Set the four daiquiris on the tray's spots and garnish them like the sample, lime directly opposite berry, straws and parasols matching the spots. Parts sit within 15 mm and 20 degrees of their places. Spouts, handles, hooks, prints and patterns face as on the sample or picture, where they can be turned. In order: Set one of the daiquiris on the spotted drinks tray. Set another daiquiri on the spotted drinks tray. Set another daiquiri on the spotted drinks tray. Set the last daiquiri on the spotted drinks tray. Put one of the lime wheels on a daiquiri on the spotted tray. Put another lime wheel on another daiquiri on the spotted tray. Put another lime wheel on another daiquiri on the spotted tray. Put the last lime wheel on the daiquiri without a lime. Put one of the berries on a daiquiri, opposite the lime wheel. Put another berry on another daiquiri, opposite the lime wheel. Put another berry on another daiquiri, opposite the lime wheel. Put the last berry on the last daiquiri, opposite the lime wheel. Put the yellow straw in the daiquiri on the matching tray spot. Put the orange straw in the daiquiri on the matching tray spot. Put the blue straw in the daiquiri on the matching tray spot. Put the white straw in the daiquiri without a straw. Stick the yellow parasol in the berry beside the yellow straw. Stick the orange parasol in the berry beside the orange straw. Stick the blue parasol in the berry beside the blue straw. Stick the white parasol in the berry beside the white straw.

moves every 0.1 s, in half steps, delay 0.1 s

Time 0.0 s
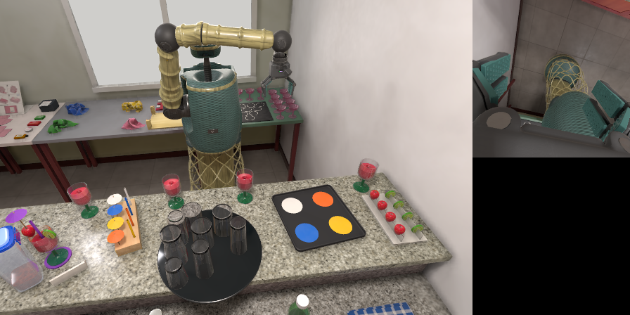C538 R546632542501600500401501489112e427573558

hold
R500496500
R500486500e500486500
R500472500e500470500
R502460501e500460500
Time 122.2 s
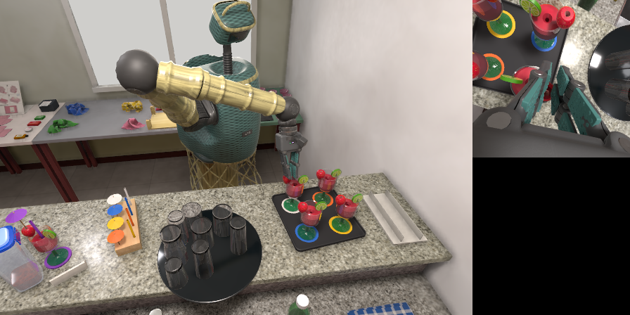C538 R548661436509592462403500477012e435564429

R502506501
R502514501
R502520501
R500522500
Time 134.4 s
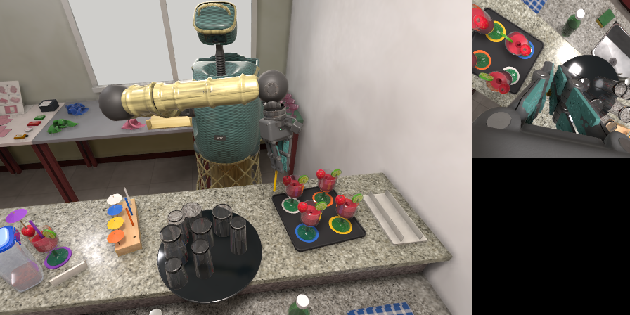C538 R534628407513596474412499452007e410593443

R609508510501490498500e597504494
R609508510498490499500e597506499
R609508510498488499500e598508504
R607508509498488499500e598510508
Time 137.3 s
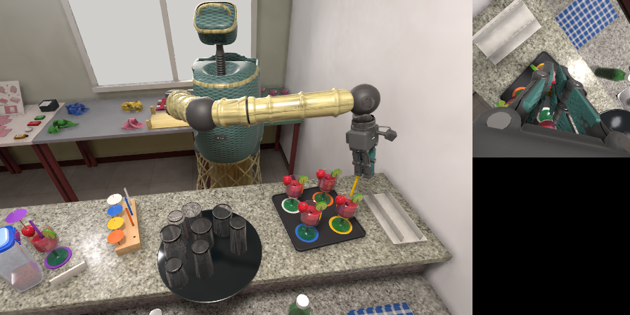C538 R600641412519596478425500434007e472605446

hold
R502500501
R503500502
hold
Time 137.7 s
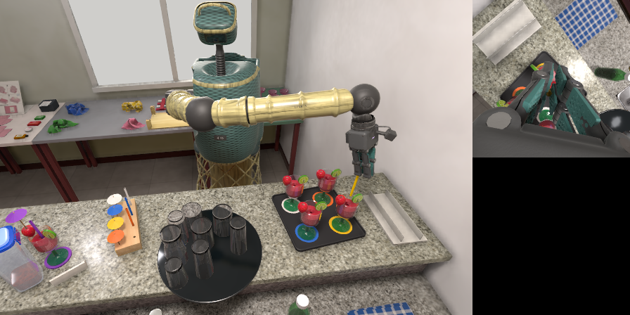C538 R600640412519596478425500434007e472605446

hold
hold
R496512500
R493526500499500497500e484514488
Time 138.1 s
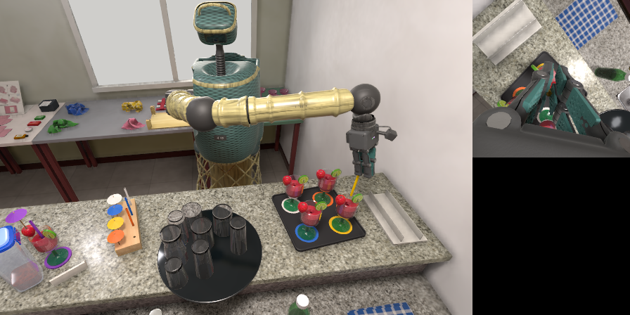C538 R600641412519596478425500434007e473605446

R493542500e483528482
R496550500499500497500
R498552499
R500548500
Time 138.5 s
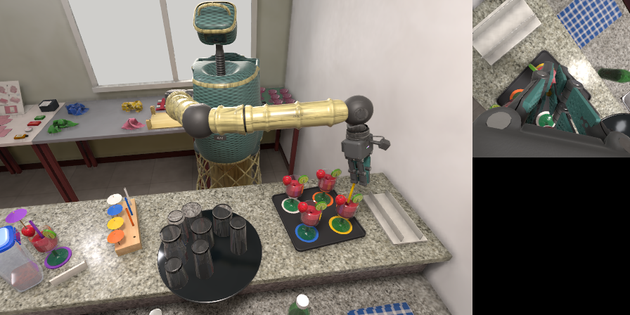C538 R599651412521595477425501434007e469610443

R499546502e496524491
R499546502e496528491
R500544500e498526492
R503536499
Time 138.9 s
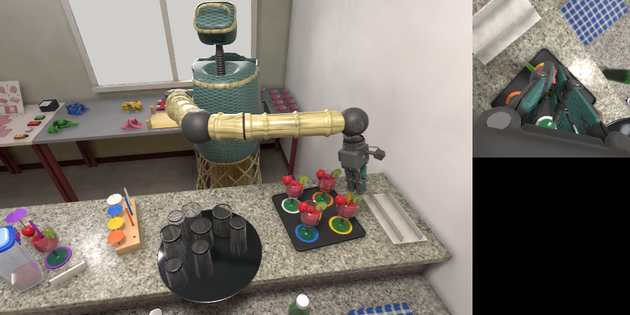C538 R599660413521595477425501434007e468614441

R503522499
hold
hold
R500502500500500500520
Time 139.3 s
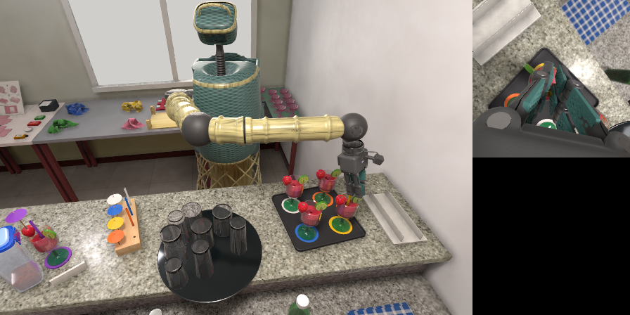C538 R599663413521595477425501434007e468617441

hold
hold
hold
R499496502
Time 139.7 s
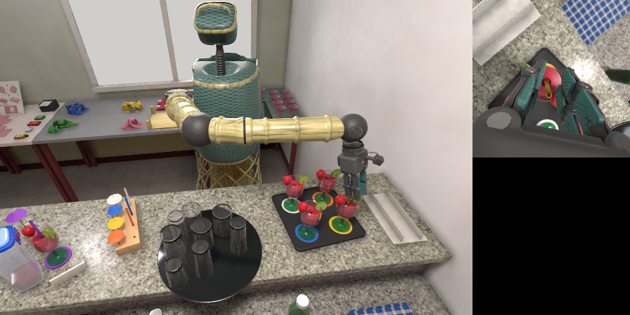C538 R599664412521595477425501434027e468617441

R500484500
R497468501
R486452501e487478502
R468444499500502500500e472478497
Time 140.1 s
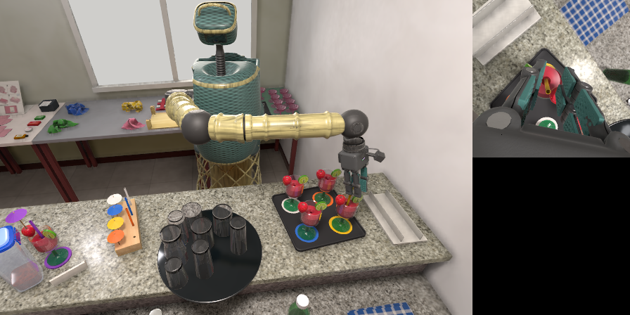C538 R598659413521595477425501434027e468615441

R436456498502506501500e441476489
R408478497503508502500e417482482
R395494495504510500500e403492478
R394504496504510500500e399498481
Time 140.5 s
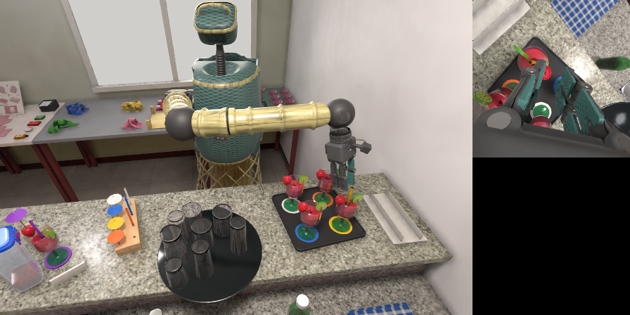C538 R583651412519595477422501438027e456610439

R396510497503510502500e402500484
R396512497505512503500e404502488
R393512498505512503500e404504493
R392512497505510503500e404508495
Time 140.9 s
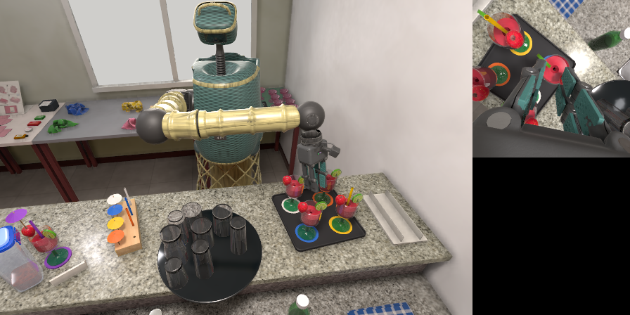C538 R560653412517596478417502445027e434609436

R393512498505510503500e407508499
R396510497503512502500e406506504
R396510497503512502500e406506508
R394512496505510503500e407502514
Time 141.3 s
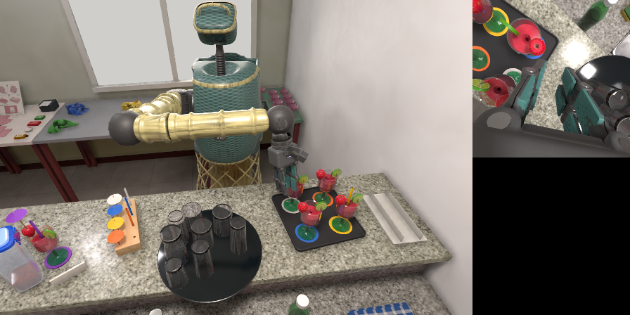C538 R537655411515597479412503452027e412611436

R394512496505510503500e408506516
R393510498505512503500e409510519
R393510498505512503500e409512522
R396512497503512502500e412512526
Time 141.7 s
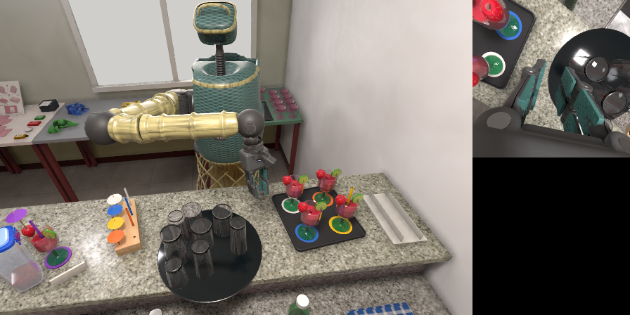C538 R513658411512597481409503460027e391612439

R396512497503512502500e411512530
R396510497505510503500e414512534
R394510496505510503500e416512538
R394510496503512502500e417514540
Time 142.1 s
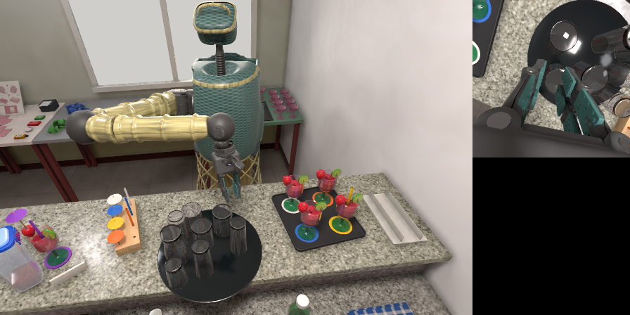C538 R490660410509598482406503467027e371615446

R396510497503512502500e417516543
R396510497505510503500e422514546
R396510497504510505500e426516548
R396510497502512504500e426516551
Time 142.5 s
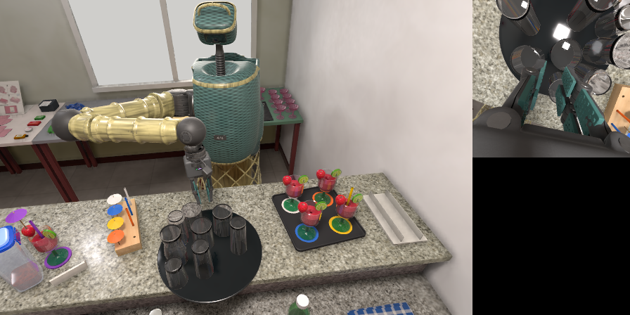C538 R467662410507599484403503475027e352619456

R396510497503512502500e429514555
R398508498503510502500e432514557
R398508498503510502500e437518557
R399508497503512502500e441516558
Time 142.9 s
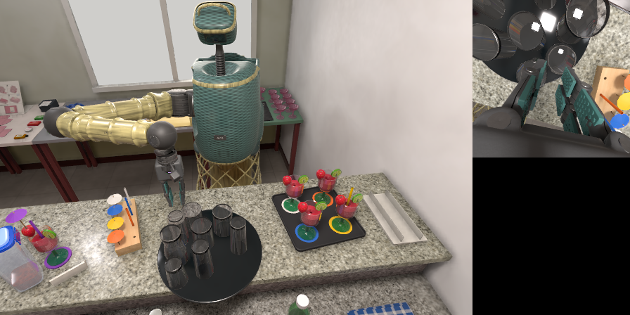C538 R444664410504599486401502484027e336623469

R399510497503512502500e447518556
R396510497503512502500e447520559
R396510497503510502500e452516560
R398510498502510504500e455516559
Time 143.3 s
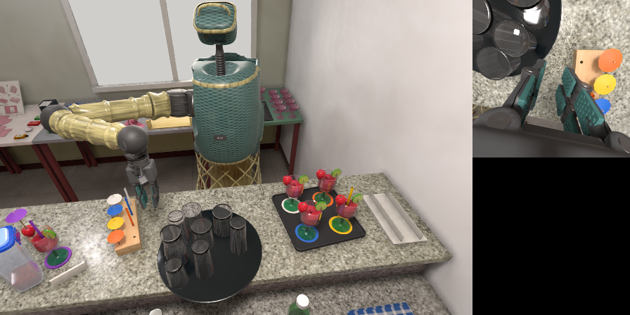C538 R420667409502599488400502492027e323627482

R408512497502508504500e460518553
R419516498503506502500e470514545
R444518499e477516533
R468516499
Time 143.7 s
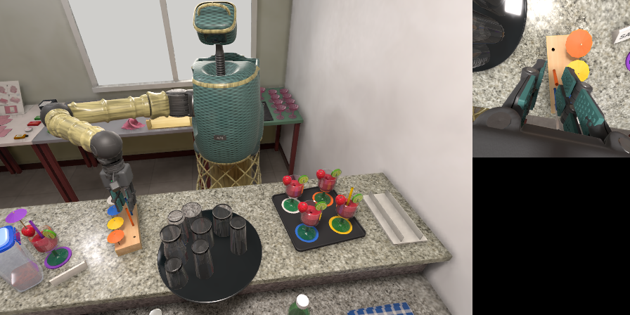C538 R401670409501600490400501498027e314631494

R487512499499500502500
hold
R504498500
hold
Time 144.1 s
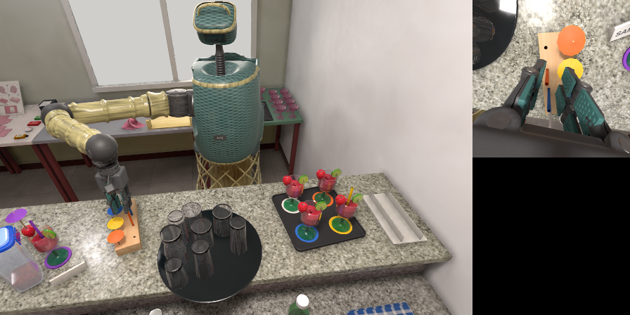C538 R398672409500600490400500498027e312633497

hold
hold
R503510502
R505522503
R503532502
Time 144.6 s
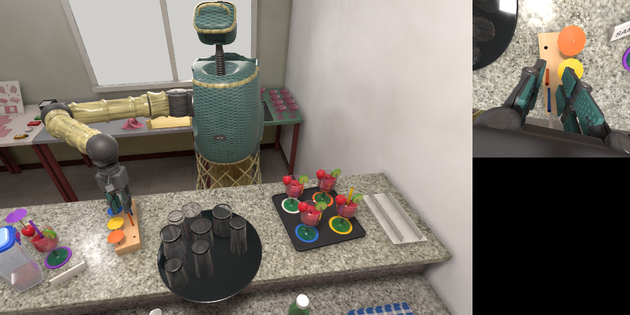C538 R398673409500600490400500498027e312633497

R502536501
R502532501
R502524501
R502512501
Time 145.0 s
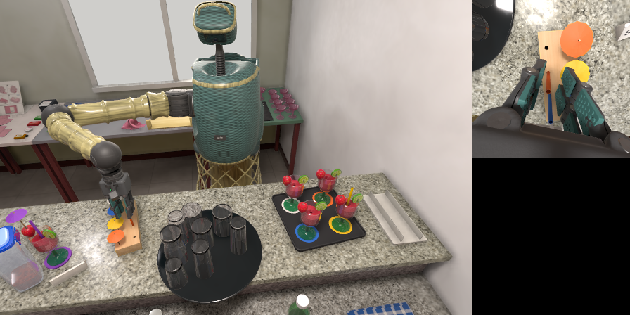C538 R398680409500600490400500498027e312634497

hold
hold
hold
hold
R503500499500500500480
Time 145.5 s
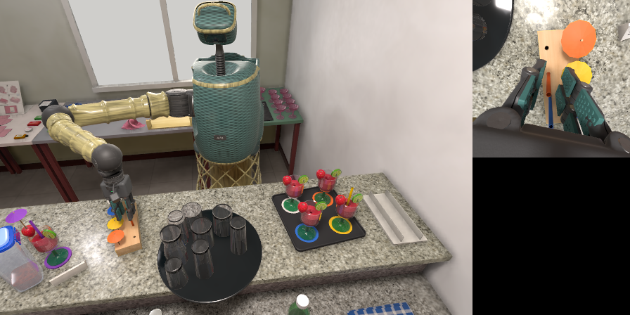C538 R398682409500600490400500498027e312635498

hold
hold
hold
R500492500
